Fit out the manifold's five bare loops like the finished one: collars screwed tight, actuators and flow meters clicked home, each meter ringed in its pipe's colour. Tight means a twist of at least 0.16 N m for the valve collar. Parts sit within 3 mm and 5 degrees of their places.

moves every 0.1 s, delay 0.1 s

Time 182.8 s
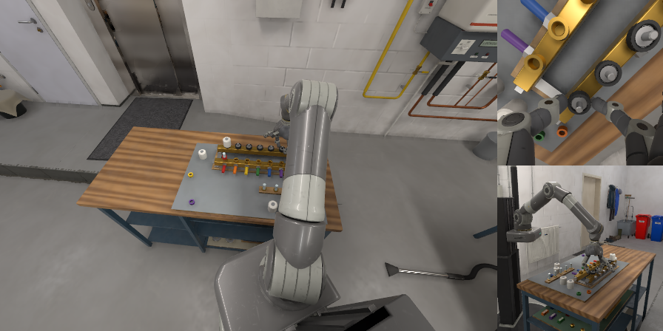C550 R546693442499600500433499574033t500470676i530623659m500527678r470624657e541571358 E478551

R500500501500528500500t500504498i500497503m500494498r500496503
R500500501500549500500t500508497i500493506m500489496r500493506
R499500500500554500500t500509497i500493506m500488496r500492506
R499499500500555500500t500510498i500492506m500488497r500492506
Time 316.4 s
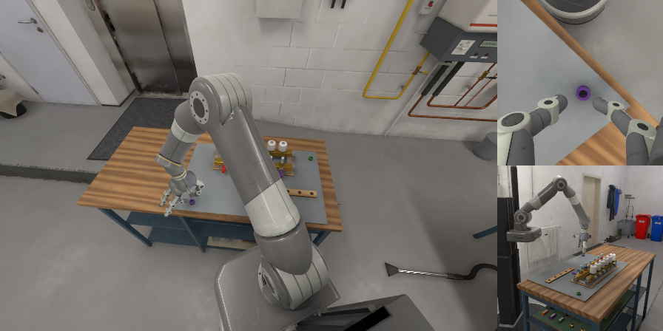C550 R430703369503600501417503445037t500469676i530625657m500529678r470624657e484558339 E478551

hold
hold
R500500500
hold
R500504500501500500500
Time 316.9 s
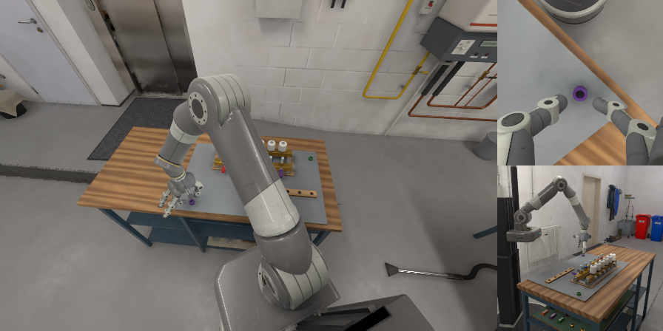C550 R430703369502600501417502444037t500469676i530625657m500529678r470624657e484558339 E478551

R501514500
R501520500t500501500m500498500
R500517501t500504499i500498502m500494499r500497503
R500510500t500505500i500500499m500494500r500501500
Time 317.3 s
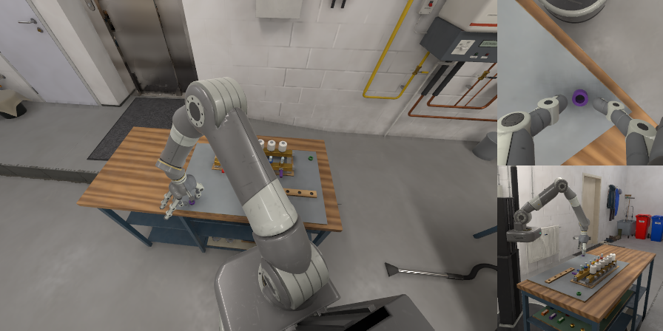C550 R430709369502600501417503445036t500469676i530625657m500528678r470624657e482562341 E478551

R500504499t500505500
R502503500t500504500i500501499m500497501
Rt500505500m500497501
Rt500505500m500496501
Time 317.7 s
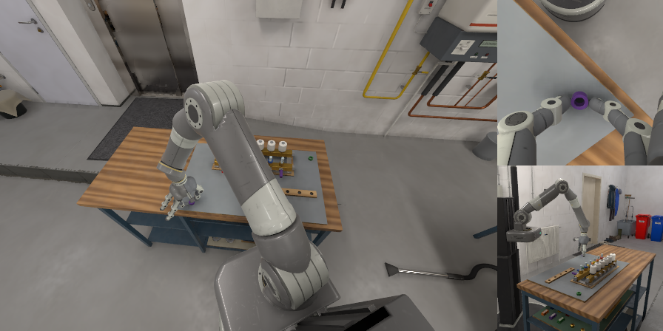C550 R429710369501600502417502444027t500474676i530621660m500524678r470625657e481562341 E478551

hold
Rt500501499i500502498m500498499r500499501
Rt500503499i500499500m500493498r500496503
R502503500t500505498i500494505m500491497r500493506
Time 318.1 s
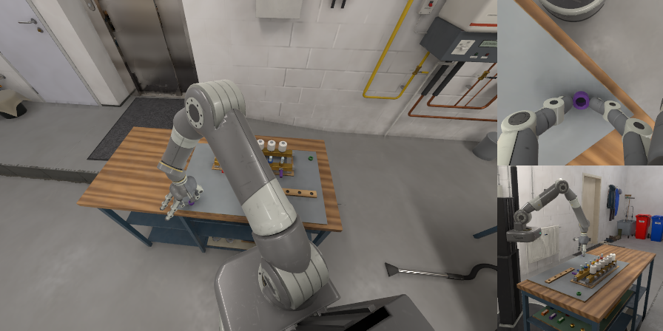C550 R429710369501600501417502444024t500477676i530621660m500524677r470624658e482562341 E478551

R502501500i500492506r500493506
R502497500i500493505r500492506
R501492500i500496503r500492506
R500487499i500499500r500492506
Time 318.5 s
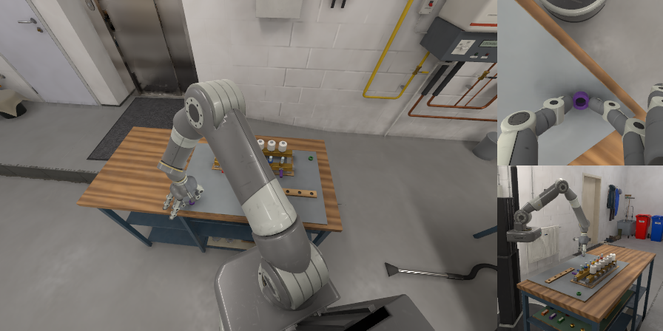C550 R430708369502600502417502445022t500477675i530608671m500523677r470614666e482561340 E478551

R500484500i500501499r500492505
R500486500r500492505
R500493500i500503498r500493504
Rr500493504
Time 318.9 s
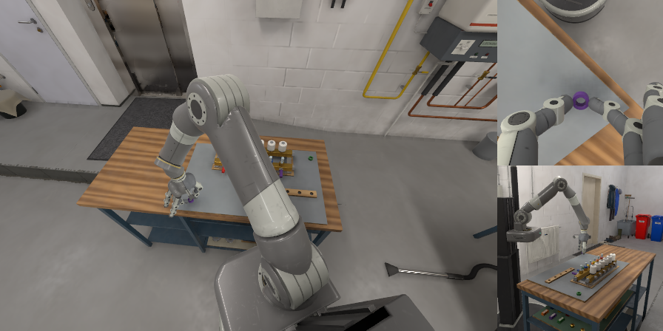C550 R430703369502600502417503445022t500477675i530604673m500523677r470605672e484558338 E478551

hold
hold
R511495505r500497501
R524491511
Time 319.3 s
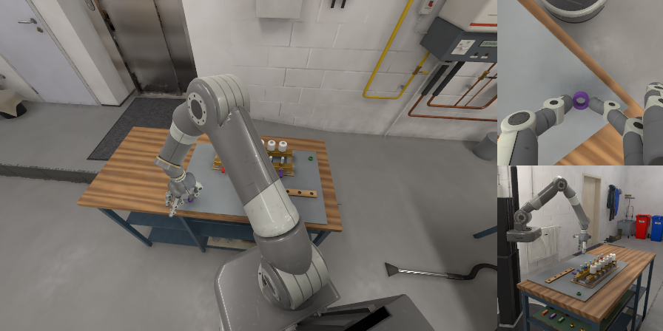C550 R432702370502600502417503444022t500477675i530605672m500523677r470599675e486557339 E478551

R540488518r500497501
R553487523r500497501
R558487526
R559487526
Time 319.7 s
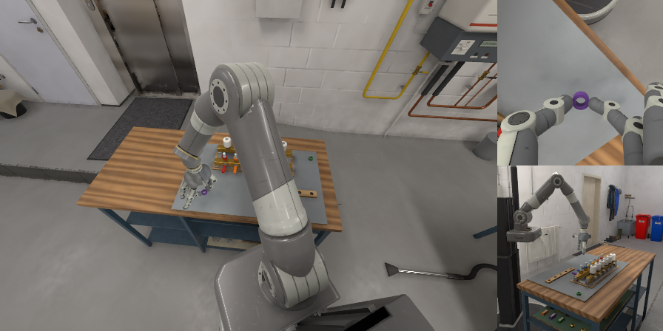C550 R453697379502600502417502444022t500477675i530605672m500523677r470595676e500551339 E478551

R559487526
R559487526
R559488526
R559488527
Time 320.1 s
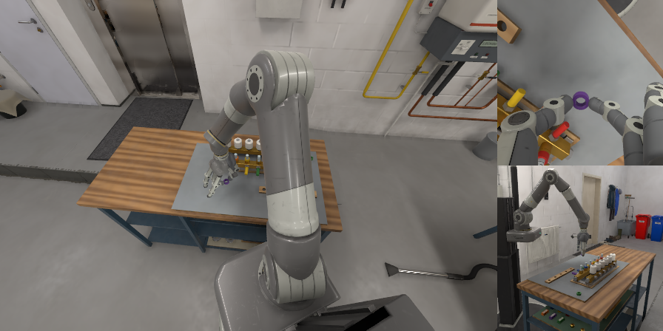C550 R479691390502600502417502444022t500477675i530605672m500523677r470595676e516547338 E478551

R558488527
R558488526
R559488527500501499500
R559488527
